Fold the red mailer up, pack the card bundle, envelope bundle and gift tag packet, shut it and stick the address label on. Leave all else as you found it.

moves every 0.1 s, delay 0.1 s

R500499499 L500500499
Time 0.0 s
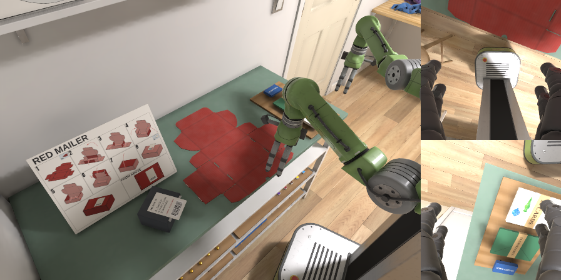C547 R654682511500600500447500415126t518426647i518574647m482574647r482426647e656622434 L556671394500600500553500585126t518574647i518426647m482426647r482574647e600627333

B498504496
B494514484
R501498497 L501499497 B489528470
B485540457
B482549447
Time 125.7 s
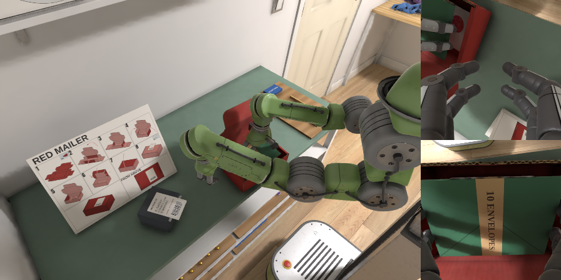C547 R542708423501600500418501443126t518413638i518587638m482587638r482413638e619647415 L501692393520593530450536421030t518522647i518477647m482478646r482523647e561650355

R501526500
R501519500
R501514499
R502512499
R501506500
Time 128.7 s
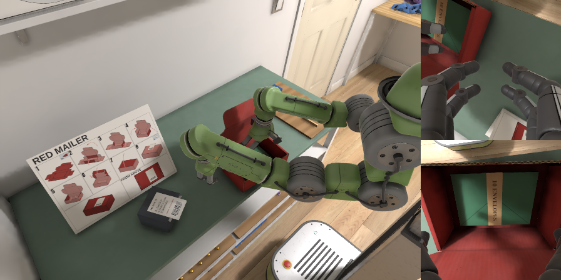C547 R544700424500600500418500443126t518406633i518594634m482594634r482406634e620646415 L501692394520593530450536421030t518522647i518477647m482478646r482523647e561650355

R523499516t500512509i500488509m500488509r500512508
R533499523t500512508i500488508m500488508r500511507
R540498528t500512507i500486508m500486508r500513508
R543498529t500509505i500486505m500486505r500512506
R543499530t500508503i500488503m500488503r500511504
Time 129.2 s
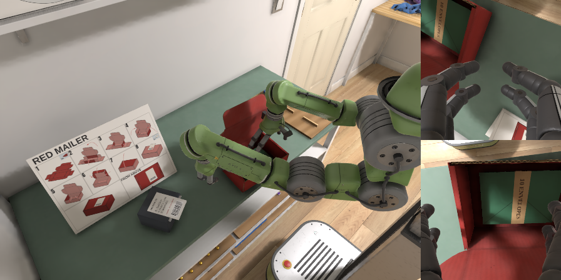C547 R557699433499600500418499443126t518421644i518580643m482580643r482419643e632649417 L501692394520593530450536421030t518522647i518477647m482478646r482523647e561650355

R542499531t500506501i500492501m500492501r500510501
R542499531t500506500r500506500
R543499530t500503500r500501500e525505500
R543499531t500499502i500493502m500493502r500507502e522507500 Le500500500
R540499534501500499500t500499500i500500501m500500501r500501500
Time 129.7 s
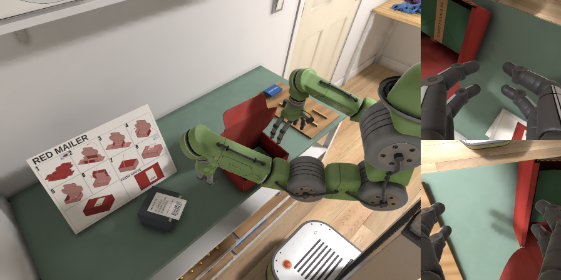C547 R580699449499600499418499443119t518432647i518567646m482567646r482433646e649652418 L501692394520593530450536421030t518522647i518477647m482478646r482523647e561650355

R534500538502499500500t500503500i500496501m500496501r500505501
R526501543503498501500t500509501i500490502m500490502r500510502
R518502547504497502500t500513502i500482502m500482502r500518502
R511502550505497502500t500499499i500505499m500505499r500495499
R506503551506497503500t500494498
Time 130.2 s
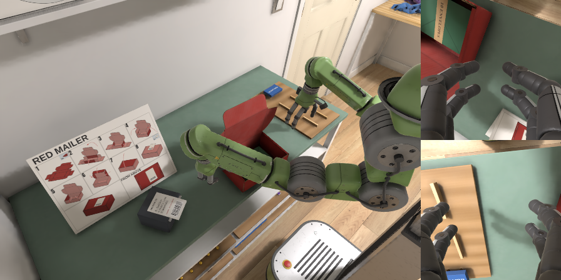C547 R596699471496600502419499441101t518439649i518556649m482556649r482445649e655655420 L501692393520593530450536421030t518522647i518477647m482478646r482523647e561650355

R504503552506497503500i500513497
R503502551506497504500
R500502551505497504500t500499500i500502499m500502499
R496502551504498503500t500499500
R489502550504499502500t500501500
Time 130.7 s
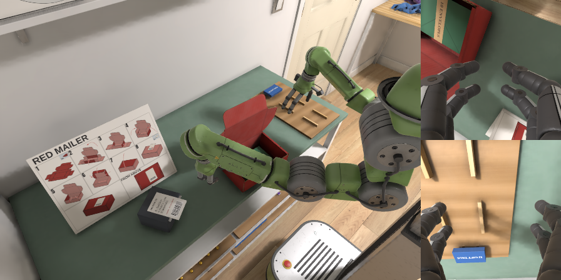C547 R598701499490599510423499436118t518433647i518567647m482566647r482434647e649658433 L501692394520593530450536421030t518522647i518477647m482478646r482523647e561650355

R483503548503499501500t500501500
R480503548
R478502547
R478502546
R479504543
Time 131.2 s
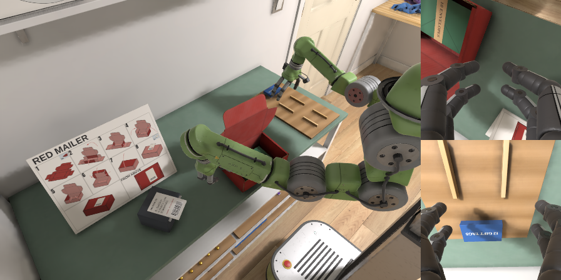C547 R589703526489599512424499435117t518433647i518567647m482567647r482434647e638650454 L501692394520593530450536421030t518522647i518477647m482478646r482523647e561650355

R486510530
R493515515
R498511505
hold
hold
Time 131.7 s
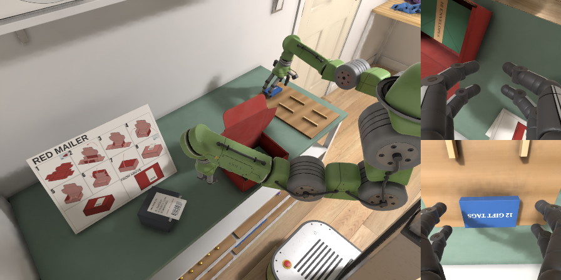C547 R583709540489599512424500435117t518433647i518567647m482567647r482434647e631643466 L501692394520593530450536421030t518522647i518477647m482478646r482523647e561650355

hold
R500506501t500503500i500497500m500497500r500502500
R499512503t500508500i500491500m500492500r500507500
R500513503t500511500i500488500m500488500r500511500
R500510502t500509500i500488500m500488500r500511500
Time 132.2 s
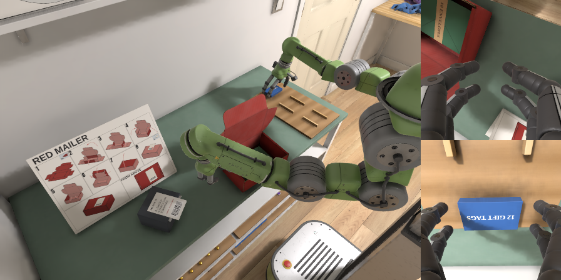C547 R583712540489599513424500435110t518437647i518563647m482563647r482437647e631643467 L501692394520593530450536421030t518522647i518477647m482478646r482523647e561650355

R501506501t500506500i500488500m500488500r500511500
Rt500505500i500495500m500495500r500510500
Rt500505500i500495500m500495500r500504500
Rt500496500m500497500r500502500
Rt500500501i500488500m500489500r500509500
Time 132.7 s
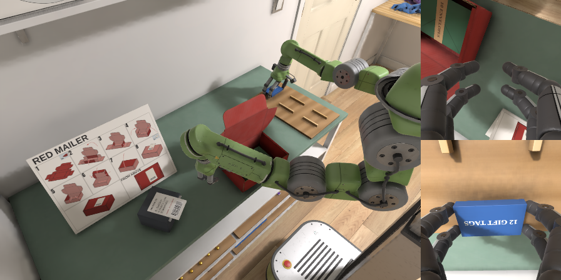C547 R583715541489599513424500435087t518448647i518551646m482551647r482448647e631643468 L501692394520593530450536421030t518522647i518477647m482478646r482523647e561650355

Rt500506501i500482500m500482500r500516500
Rt500510500i500481499m500481499r500520499
Rt500509500i500483499m500483499
hold
Rr500520500
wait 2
R501488498
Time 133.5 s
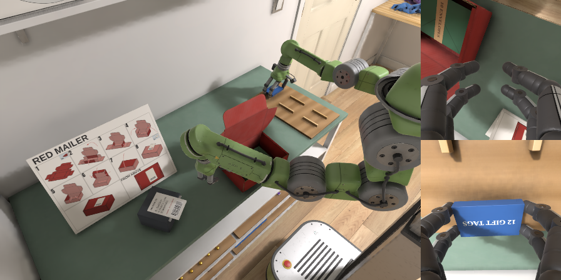C547 R583715541489598513424500435084t518447647i518547647m482548647r482448647e631643468 L501692394520593530450536421030t518522647i518477647m482478646r482523647e561650355

R502477496
R508475484
R515478470
R520484460
R522489455e520522464
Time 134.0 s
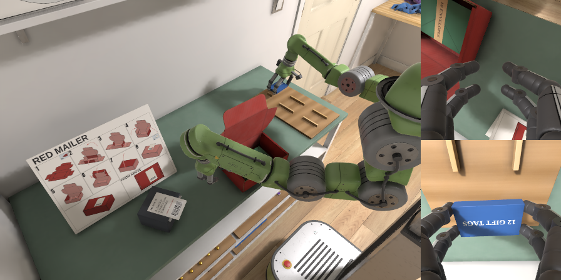C547 R587704533488598514424500435084t518447647i518547647m482547647r482448647e635647461 L501692394520593530450536421030t518522647i518477647m482478646r482523647e561650355

R522492452e521521464
R522492452
R519493452498501499500
R516494451
R512495449499502500500
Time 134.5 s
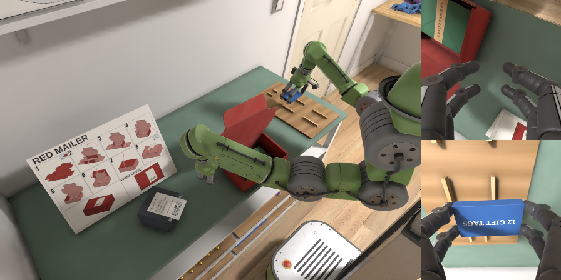C547 R597699507488598514423500436084t518447647i518547647m482547647r482448647e646657439 L501692394520593530450536421030t518522647i518477647m482478646r482523647e561650355

R508496448499503500500
R504497447498503499500
R502497447498503499500
R501497448499503500500
R500497448499503500500
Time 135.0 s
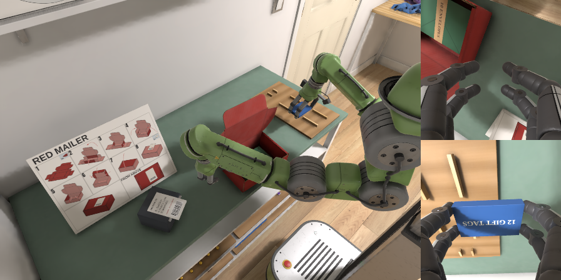C547 R599697478489598515420500440084t518447647i518547647m482547647r482448647e657659419 L501692394520593530450536421030t518522647i518477647m482478646r482523647e561650355

R494498448
R486499451498502500500
R474499458e495497500
R465500463499501499500e483498505
R459500468e475497507
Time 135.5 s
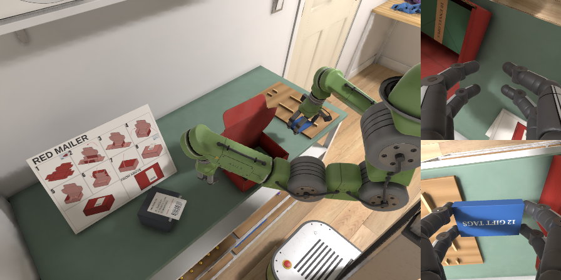C547 R590696453490598515418500443084t518447647i518547647m482547647r482448647e664657411 L501692393520593530450536421030t518522647i518477647m482478646r482523647e561650355

R457501470
R457501470
R457500470
R457499471
R457500471
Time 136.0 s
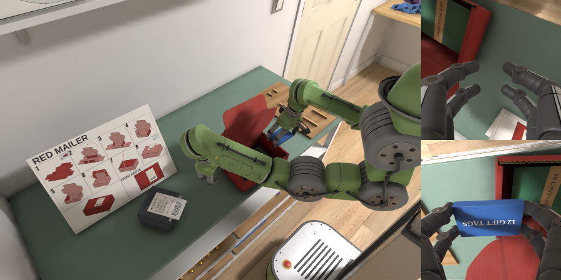C547 R566696438491599515418501443084t518447647i518547647m482547647r482448647e647654414 L501692394520593530450536421030t518522647i518477647m482478646r482523647e561650355

R456500471
R458501472
R466509477
R475519483
R487527491
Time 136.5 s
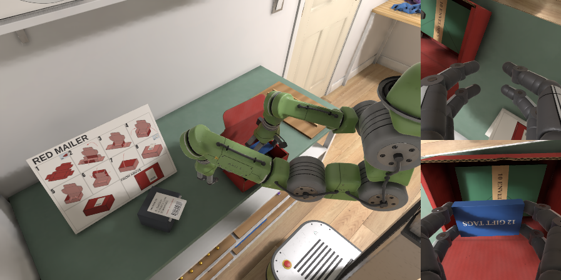C547 R544699424492599515418502443084t518447647i518547647m482547647r482448647e627649412 L501692393520593530450536421030t518522647i518477647m482478646r482523647e561650355

R497530497
R502526499
R502519500
R501515500
R501512500
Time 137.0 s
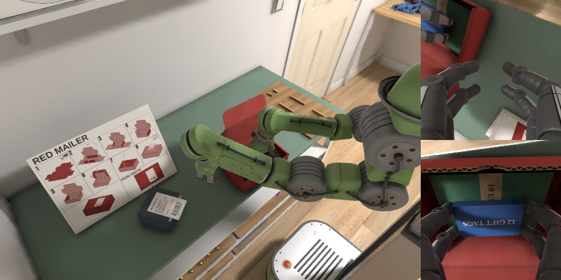C547 R542712423491599514418501443084t518447647i518547647m482547647r482448647e625654411 L501692394520593530450536421030t518522647i518477647m482478646r482523647e561650355

R501506500500500501500
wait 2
Rt500505501i500491500m500491500r500512501
Rt500501500i500498500m500498500r500502500
Rt500499500i500501500m500501500r500499500
Rt500499500i500502500m500502500r500499500
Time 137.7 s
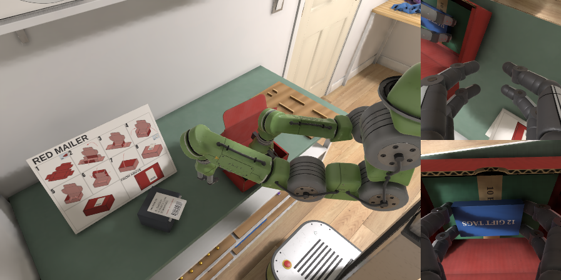C547 R542715423490598514418499443086t518445647i518547646m482548647r482446647e626655411 L501692394520593530450536421030t518522647i518477647m482478646r482523647e561650355

Rt500499500i500502500m500502500r500499500
Rt500498500i500503500m500502500r500498500
Rt500494499i500511500m500509500r500493500
Rt500495500i500514500m500509500r500493500
Rt500498500i500515500r500496500
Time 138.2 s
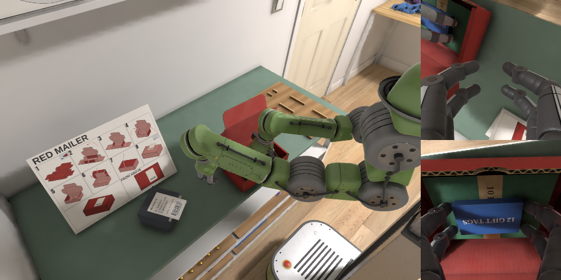C547 R542715423490598514418499443097t518440647i518553646m482554647r482441647e626655411 L501692394520593530450536421030t518522647i518477647m482478646r482523647e561650355

Rt500501500i500510499m500503500r500501500
hold
Rt500501500i500502500
Ri500497501
Ri500495501
R502496500i500498501
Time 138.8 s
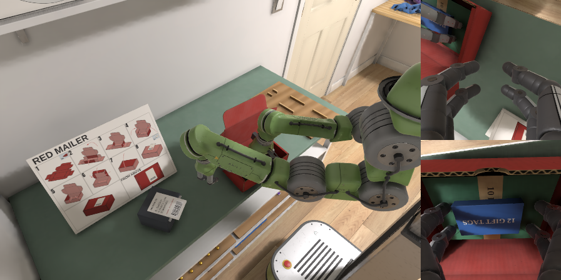C547 R542715423490598514418500443110t518439646i518566646m482559647r482440647e626655411 L501692394520593530450536421030t518522647i518477647m482478646r482523647e561650355

R505487500t500506501i500491502m500492501r500508501
R509477501t500510501i500485502m500485501r500516501
R515470503t500499500i500500499m500502500r500499500
R518469503i500503499m500507499e511495501
R517476503e509497501
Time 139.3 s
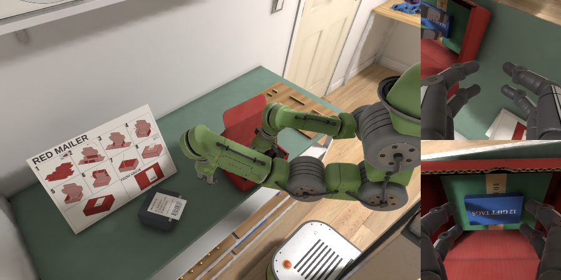C547 R546706423490598514418500443091t518446647i518554648m482550648r482450648e629653411 L501692394520593530450536421030t518522647i518477647m482478646r482523647e561650355

R512484502
R506492501
hold
hold
hold
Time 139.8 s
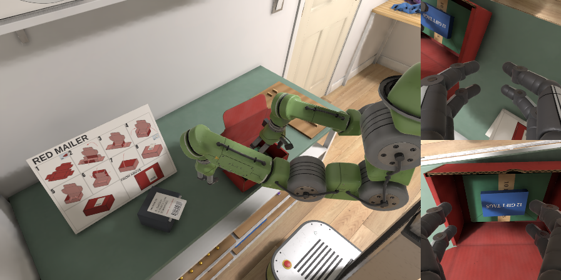C547 R550699424490598514418500443102t518441647i518559647m482559647r482441647e633652411 L501692394520593530450536421030t518522647i518477647m482478646r482523647e561650355

hold
hold
R502499500
R502499500
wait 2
B499502500
B494508500
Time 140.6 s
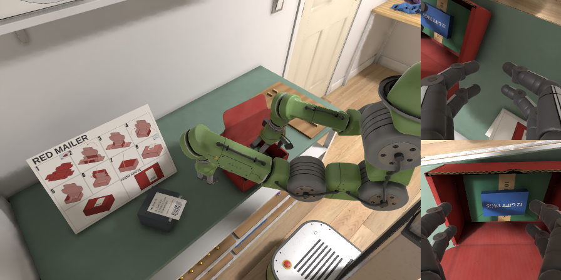C547 R551699424490598514418500443102t518441647i518559647m482559647r482441647e633652411 L501692393520593530450536421030t518522647i518477647m482478646r482523647e561650355

B487518499
B480528498
B473538497
B468545497
B465549497
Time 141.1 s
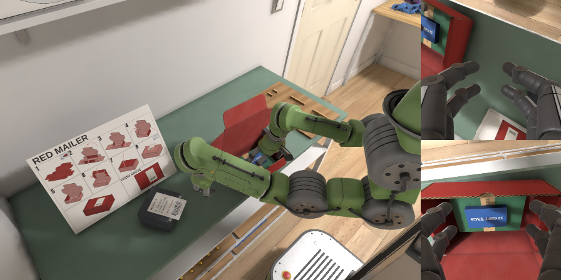C547 R547699408490598514417500444102t518441647i518559647m482559647r482441647e629652397 L497692378520593529450536421030t518522647i518477647m482478646r482523647e558650341

B464551497
B464549497
B466546498
B470542498
B476535498
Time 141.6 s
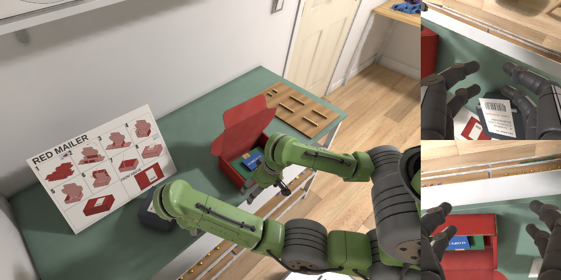C547 R538699377490598515417500445102t518441647i518559647m482559647r482441647e621652366 L488692347521593530449536422030t518522647i518477647m482478646r482523647e549650310

B482526498
B489515499
hold
hold
hold
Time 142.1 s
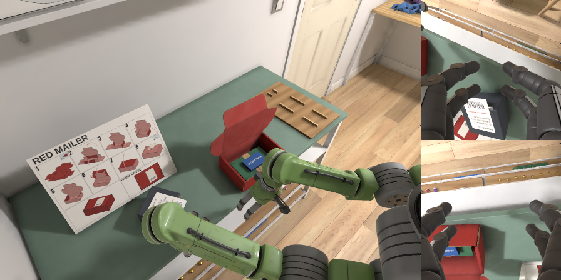C547 R536699366490598515416500445102t518441647i518559647m482559647r482441647e618652352 L485692336521593530449536422030t518522647i518477647m482478646r482523647e545650297

R501500500
hold
hold
hold
hold
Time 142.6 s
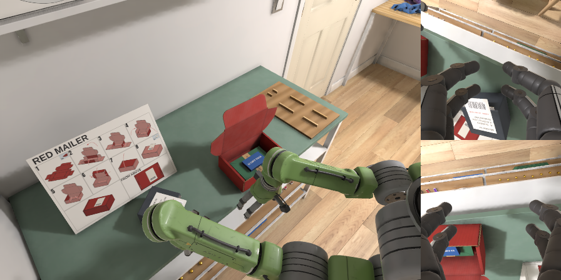C547 R536699366490598515416500445102t518441647i518559647m482559647r482441647e617652352 L485692336521593529449536422030t518522647i518477647m482478646r482523647e545650297

hold
R508496511499497501500t500506500i500497500m500496500r500503500 L504493511499498497500t500504500i500497500m500496500r500503500
R514492521499494501500t500512500i500492500m500491500r500509500 L506487522499495494500t500509500i500491500m500491500r500509500
R520490530499491501500t500513500i500489500m500488500r500511500 L508481532498493492500t500509500m500491500
R524487538499489501500t500508500i500489500m500488500r500511500 L509477538498491490500
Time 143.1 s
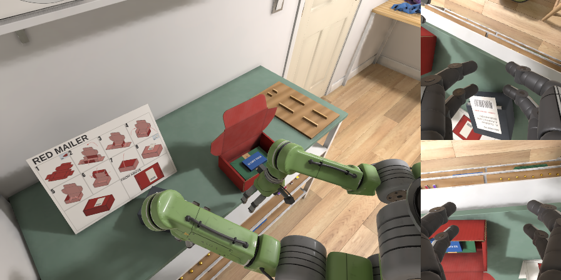C547 R539697372488598513420498440089t518449647i518554647m482553647r482446647e620653353 L487688343525592529455538419041t518529647i518472647m482472647r482528647e543647299

R525487541498488501500i500489500m500488500r500511500 L510475541498491489500
R525487541498488502500t500502500i500489500m500488500r500511500 L511475542498491489500
R525486541499488502500t500504500i500489500m500488500r500512500 L510474542498490489500
R525486540499488501500t500507500i500488500m500489500r500512500 L510475540498490489500e486482520
R525486541499488501500t500508500i500495500m500495500r500505500 L510475541499491489500e486487521
